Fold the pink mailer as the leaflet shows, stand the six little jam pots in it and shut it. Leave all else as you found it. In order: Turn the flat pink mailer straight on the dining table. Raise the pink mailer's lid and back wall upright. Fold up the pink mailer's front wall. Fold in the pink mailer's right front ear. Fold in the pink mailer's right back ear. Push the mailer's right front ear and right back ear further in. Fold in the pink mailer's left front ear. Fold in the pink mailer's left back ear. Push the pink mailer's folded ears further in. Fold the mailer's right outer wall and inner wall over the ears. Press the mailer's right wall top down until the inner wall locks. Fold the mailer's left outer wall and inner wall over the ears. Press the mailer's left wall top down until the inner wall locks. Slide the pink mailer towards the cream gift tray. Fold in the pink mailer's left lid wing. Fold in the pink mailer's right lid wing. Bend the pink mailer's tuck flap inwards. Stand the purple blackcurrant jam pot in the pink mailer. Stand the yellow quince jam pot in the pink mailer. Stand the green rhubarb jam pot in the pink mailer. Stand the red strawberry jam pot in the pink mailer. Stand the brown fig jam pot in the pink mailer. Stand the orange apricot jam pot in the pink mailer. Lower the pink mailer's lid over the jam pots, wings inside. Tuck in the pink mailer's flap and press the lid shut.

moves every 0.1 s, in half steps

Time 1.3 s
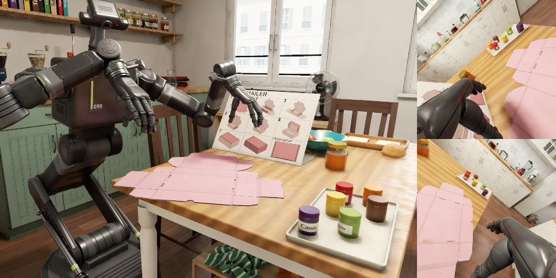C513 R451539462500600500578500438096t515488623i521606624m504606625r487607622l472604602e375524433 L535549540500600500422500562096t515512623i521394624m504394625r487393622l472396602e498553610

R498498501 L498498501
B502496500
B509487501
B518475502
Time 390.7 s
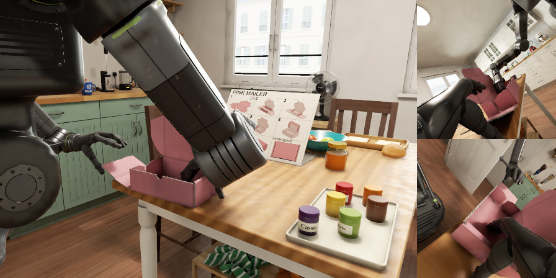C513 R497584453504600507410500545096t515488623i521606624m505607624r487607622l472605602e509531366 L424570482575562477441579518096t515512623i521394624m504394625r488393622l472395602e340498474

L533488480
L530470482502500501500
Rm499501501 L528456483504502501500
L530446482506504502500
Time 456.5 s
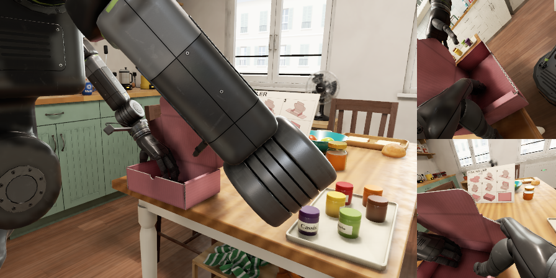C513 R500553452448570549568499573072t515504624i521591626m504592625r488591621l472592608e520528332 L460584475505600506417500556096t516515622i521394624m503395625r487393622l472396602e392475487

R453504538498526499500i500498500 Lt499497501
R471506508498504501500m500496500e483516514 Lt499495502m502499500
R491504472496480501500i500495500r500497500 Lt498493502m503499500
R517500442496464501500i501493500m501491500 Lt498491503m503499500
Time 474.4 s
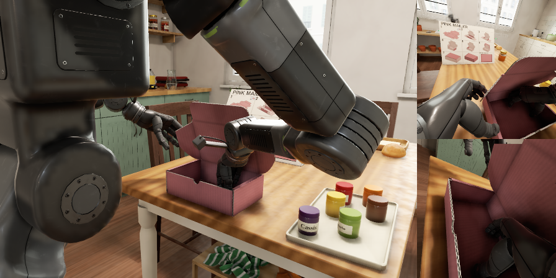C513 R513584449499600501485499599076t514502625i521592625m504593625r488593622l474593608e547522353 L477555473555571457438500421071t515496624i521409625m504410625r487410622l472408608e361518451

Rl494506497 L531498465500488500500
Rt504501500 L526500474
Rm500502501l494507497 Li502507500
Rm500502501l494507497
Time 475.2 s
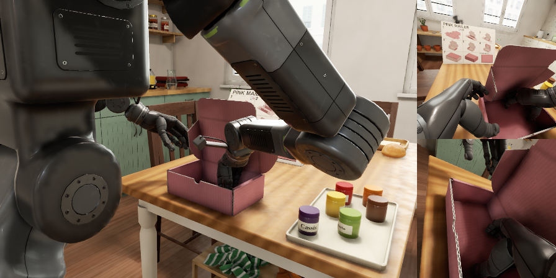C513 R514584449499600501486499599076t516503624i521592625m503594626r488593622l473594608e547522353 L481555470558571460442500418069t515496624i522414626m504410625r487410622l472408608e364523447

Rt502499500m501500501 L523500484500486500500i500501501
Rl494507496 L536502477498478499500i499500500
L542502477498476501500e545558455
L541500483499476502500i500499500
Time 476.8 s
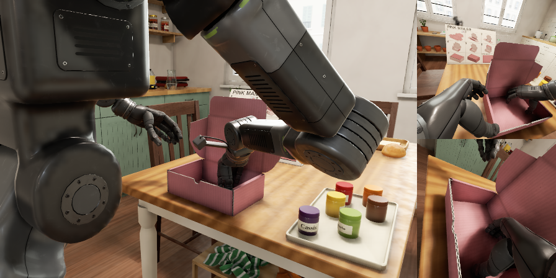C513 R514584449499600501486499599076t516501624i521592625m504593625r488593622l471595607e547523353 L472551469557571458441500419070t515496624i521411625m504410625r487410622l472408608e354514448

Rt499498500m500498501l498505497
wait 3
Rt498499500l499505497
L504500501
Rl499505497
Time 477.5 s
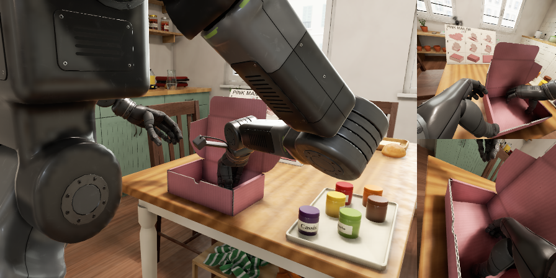C513 R514584450499600501486499599076t516501625i521592625m504592626r488593622l472594607e547523353 L472551470557571458441500420070t515496624i521411625m504410625r487410622l472408608e354514448

Rm500499500
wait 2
R504486493t499503500i500497500m500497500r500497500l499499500 Lt500503500i500497501m500497500r500497500l500497499
R503460488l500497501
R499428489t500501500i500499500m499500500 Li500498500
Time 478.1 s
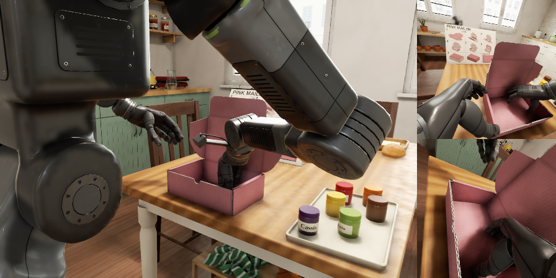C513 R514582449499600500486499599072t515503625i521590625m504590625r488591622l472591609e548522352 L472551470557571458441500420075t515498624i521408626m504408625r487408622l472406608e354514449

R498412487t501513500i500492500m500496499 L501498496502502501500
R498404485t500500499i500499500m500499500 L505500489508512507500
R501410482501504504500t500505500i500497500m500498500 L509504482514522515500
R514432475502512513500t500495499i500504500m500502500 L513504477520528518500
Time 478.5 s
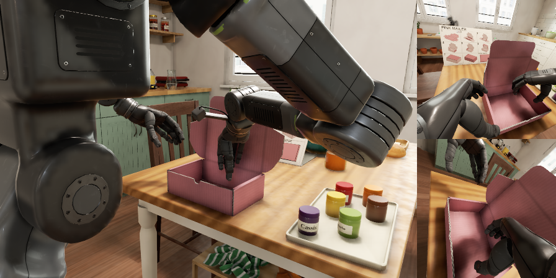C513 R513565446499600501487499599065t515507624i521587625m504588625r488590622l473589609e553517351 L472552468551575458435501424076t515499624i521408625m504408625r487407622l472406607e356513450

R527454466504520522500t500497500m500501500 L513506477522530519500
R537474461504524528500e523488436 L516504475522530519500
R537484459504526530500 L516504475522532519500
R537488459504526528500 L518504474523532519500
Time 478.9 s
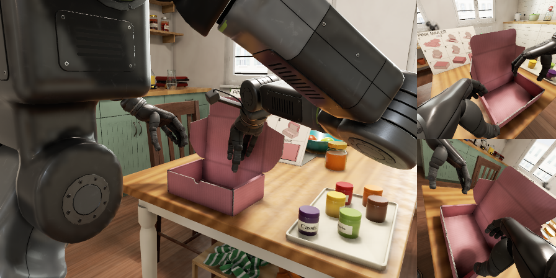C513 R519558439483598505502495600070t515504624i521589625m504589625r488590622l473589609e557514340 L474553464532586461421502439076t515499624i521408625m504408625r487407622l472406607e362514455

R537488461504526528500 L521508477524530517500
R537488461504526528500 L529508479525530516500
R537490461504526528500 L534510483525530514500
R535490460506526529500 L542510485526530512500
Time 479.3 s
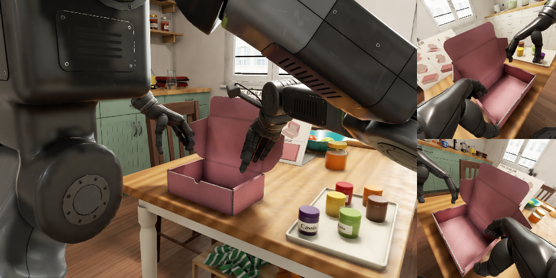C513 R525556432466593513521494598070t515504624i521589625m504589625r488590622l473589609e558513326 L479556460516594471410502457076t515499624i521408625m504408625r487407622l472406607e371516459

R537488461506526529500 L550512487528530510500
R535488460504526528500 L553514489528530510500
R534488462504526528500 L553516490529530508500
R532492463504526528500 L553526490527530508500
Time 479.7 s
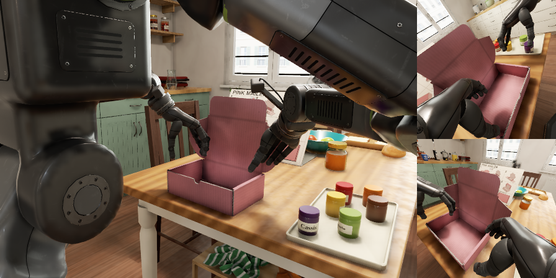C513 R531553425452585523539497592070t515504624i521589625m504589625r488590622l473589609e559509314 L488559459504599487403501476076t515499624i521408625m504408625r487407622l472406607e384519461

R529492467503524524500 L552540492525526507500
R517494478502514515500 L547558497517518505500
R507496492502506507500 L535572502510510503500
L523576507
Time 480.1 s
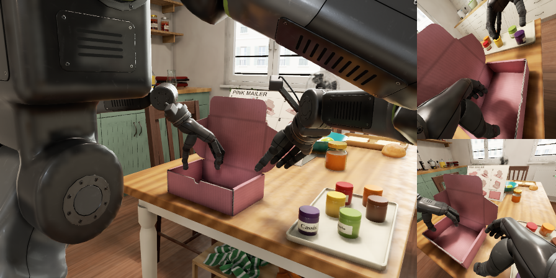C513 R535552421446578530549500587070t515504624i521589625m504589625r488590622l473589609e558506307 L497569459499600499401499490076t515499624i521408625m504408625r487407622l472406607e395523460

L515570506502502499500
R498498499 L509558505
L506550502
L504544501
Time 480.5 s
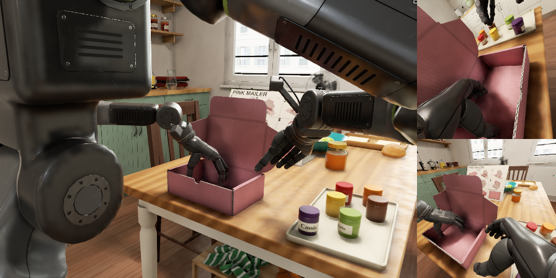C513 R535552421445578531549500587070t515504624i521589625m504589625r488590622l473589609e558506307 L500582460500600500400500491076t515499624i521408625m504408625r487407622l472406607e398526457

L502540501
L499526502
hold
Lt500498500
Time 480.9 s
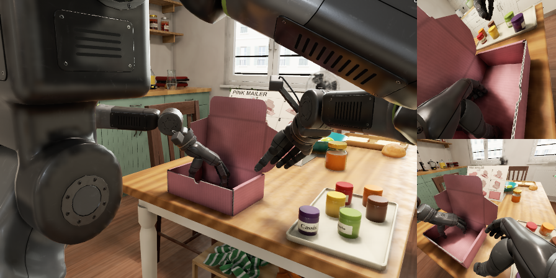C513 R535552420446578531549499587070t515504624i521589625m504589625r488590622l473589609e558506307 L501585460501600501400501490077t515500624i521408625m504410625r487407622l473406607e399527456

Lm499496501
hold
Lt500497501m499495501
hold
R500500506 Lt500496501i501500500m499494501
Lm499494502
Lm499493502
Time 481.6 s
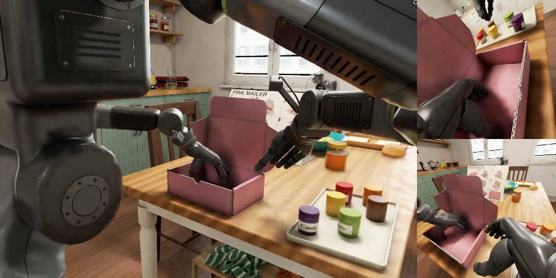C513 R535552421446578531549499587070t515504624i521589625m504589625r488590622l473589609e558506307 L501584460501600501400501491076t515500624i521408625m504410625r487407622l473406607e399527456

hold
Lt501496500m499492501
Lm499492501
R514504510501506502500 Lt501496501i499500500
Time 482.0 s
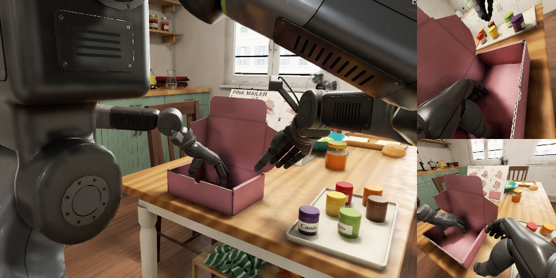C513 R535552421446578531549499587070t515504624i521589625m504589625r488590622l473589609e558506307 L501584460501600501400501491076t515500624i522408625m504409625r487407622l473406607e399527456

R535508523504514507500 Lm499492501
R556512535507522512500 Lt501495501m499491501
R568514547508526515500
R564514558507522510500
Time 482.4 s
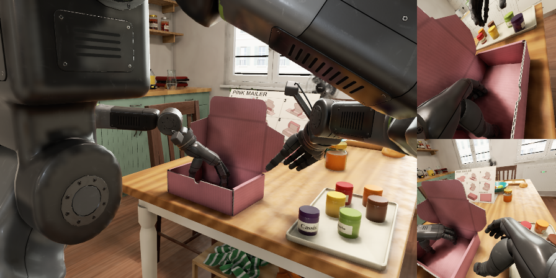C513 R545554428445572542561500579070t515504624i521589625m504589625r488590622l473589609e557509309 L501584460501600501400501491077t515499625i521408625m504408625r487407622l473406607e399527456

R547512568503512505500
R517508563 Lm499492501
R482502549
R460500522e490518514 Lt500495500
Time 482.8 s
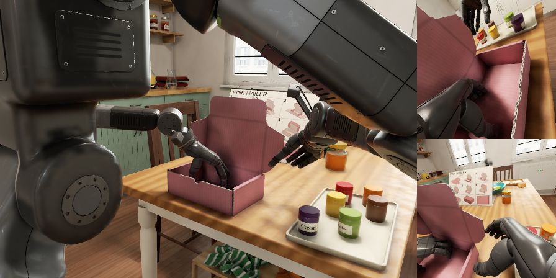C513 R547555438445571544563500578070t515504624i521589625m504589625r488590622l473589609e556514319 L501584460501600501400501491077t515500625i521408625m504407625r487407622l473406607e399527456

R457498490e492508485
R461498468
R463498462
R460498467i500498500
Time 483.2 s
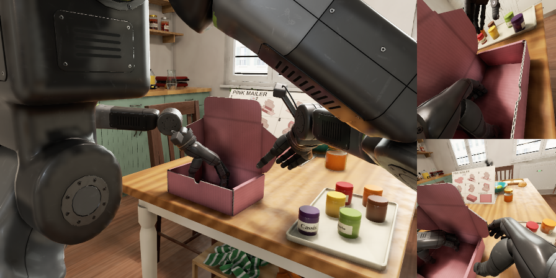C513 R539555432446571544563500577072t515504624i521592625m504589625r488590622l473589609e554516315 L501584460501600501400501491077t515499624i521408625m504407625r487407622l473406607e399528456

R457498475
R450500487499502502500i500495501 Lt500494501m499494501
R446500501499506502500i501494501
R445500517500512500500i501493501 Lm500494501
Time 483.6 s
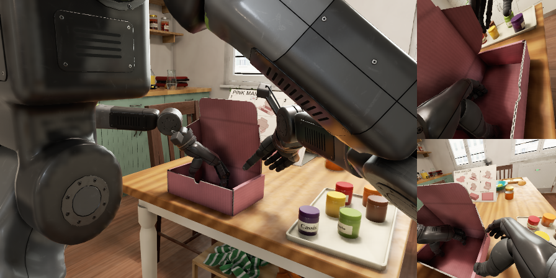C513 R530555430447571546566501575071t515504624i520592625m504589625r488590622l473589609e550520311 L501584460501600501400501491077t515499624i521408625m504407625r487407622l473407608e399528456

R451500532502518501500i502494500 Ll498499500
R455500539502522501500i502494500
R460500544500524500500 Lm500495501
R466500544500526500500
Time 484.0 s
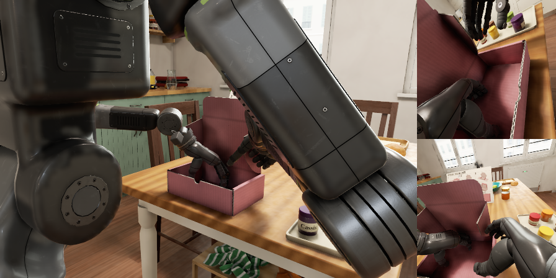C513 R523555437455571554577500564069t515504624i521587625m504589625r488590622l473589609e539532316 L501584460501600501400501491077t515499624i521408625m504406625r487407622l473406608e399528456

R474500545500524500500
R483502537500520500500i501500500 Ll498498499
R488502526498514499500 Lm500496501
R497502503498502499500i501502500
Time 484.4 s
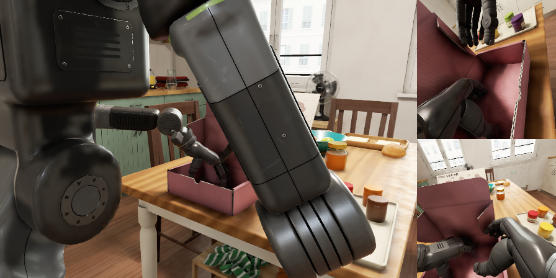C513 R520555442462571559584500554068t515504624i522586625m504589625r488590622l473589609e528540324 L501584460501600501400501491077t515499625i521408625m504406625r487407622l473408608e399527456

R510498474500486500500e537472467 Lt500494500m500496501l498497499
R524494447500474500500i500503500e573442436 Lm500497501
R538486428499468502500 Ll498496498
R541482431499470502500i500502500
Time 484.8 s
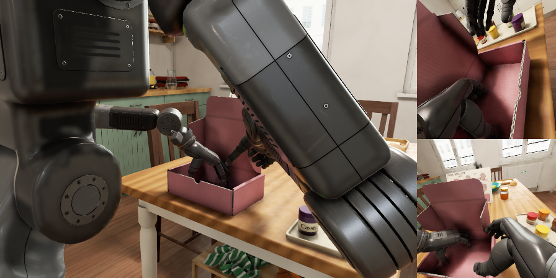C513 R524553431453571552574500567070t515504624i522589625m504589625r488590622l473589609e539531314 L501584460501600501400501490077t515499624i521408625m504406625r487407622l472407608e399527456

R538480440499476502500 Lm500498501
R526486462500484500500i499500500
R513492483500492500500 Lm500498501l498495498
hold
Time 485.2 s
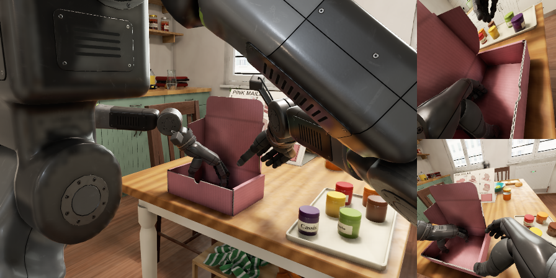C513 R528551424448571548567500574070t515504624i521589625m504589625r488590622l473589609e548519305 L501584460501600501400501490077t515499624i521408625m504406625r487407622l472407608e399527456

Ll498494498
Lm500499501
Lt500494501
Ll498495498
R503502503 Lm500500501
hold
Lm501501501
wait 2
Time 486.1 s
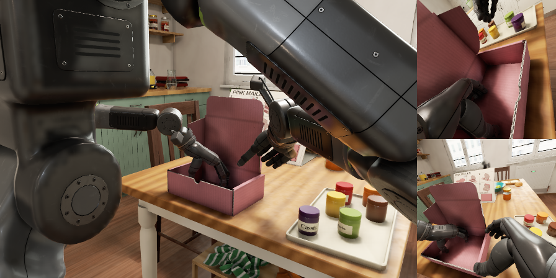C513 R528551424448571547567500574070t515504624i521589625m504589625r488590622l473589609e548519305 L501584460501600501400501490077t515499624i521408625m504406625r487407622l473406608e399527456

R497478510502500492500t500505500i500495500m500495500r500496500l500497500 Lm500502501
R492450519503500482500l500497500
R488420528506500473500t500505500i500495500m500495500r500496500l499498500
R484404533506500466500i500498500m500499500r500496500l499501499 Lm500502501
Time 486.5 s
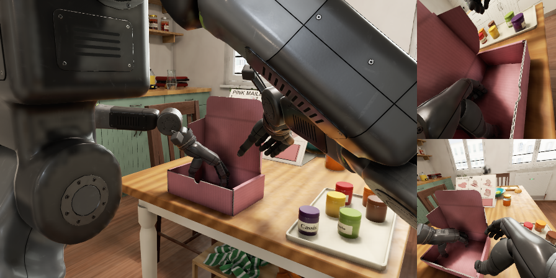C513 R527543426455575549567492574061t515509624i521584625m504584625r488586622l474583611e548520308 L501584460501600501401501490077t515499624i521408625m504406625r487407622l473407608e399527456

R481396536509498463500t501515499i500492500m500496500l499502498 Lt501494501m500503501
R482394539509498463500t500502500i500499500m500499500l499504498e517504578 Ll498494497
R487402550508498467500m500499500l499502498e518500595
R493412565506500473500e514498610 Lm500503501l498496498
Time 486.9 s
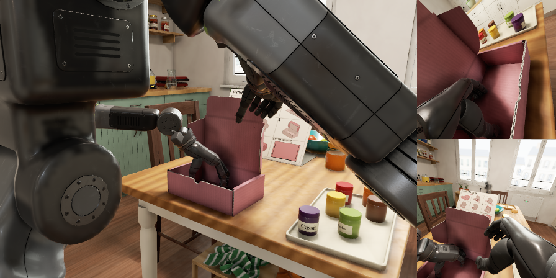C513 R524523434474580553562472573053t515514624i521581625m504582625r488583622l473585609e551522323 L501584460501600501400501490077t515499625i521408625m504406625r487407622l473407607e399528456

R500436585503500482500e504496616 Lm501504501l497495498
R508456600 Ll497494498
R513470606 Ll497495498
R514480602
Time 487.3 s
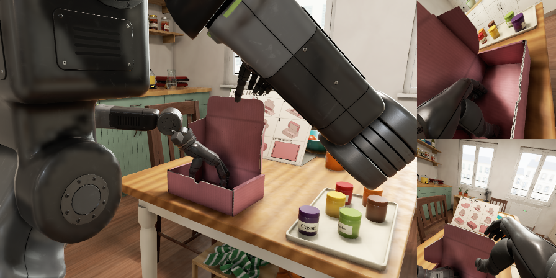C513 R525513451480582554560466573055t515512624i521582625m504582625r488583622l472585609e551521344 L501584460501600501400501490077t515499625i521408625m504407625r487407622l473406607e399527456

R512500579 Lm500504501
R510526553 Lm500504501
R505546526 Ll498497499
R503554511 Lm500505501
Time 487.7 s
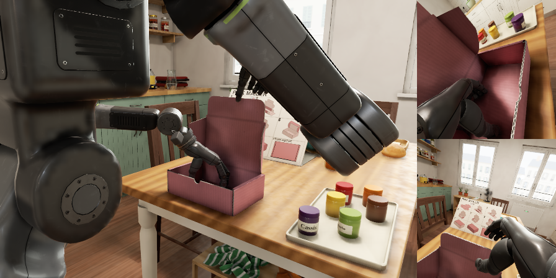C513 R527516463480582554560466573055t515512624i521582625m504582625r488583622l472585609e548521353 L501584460501600501400501490077t515499625i521408625m504407625r487407622l473407607e399527456

R503554503 Ll498500500
R504550501
R502530501e498508487 Lt500493500l498502501
hold
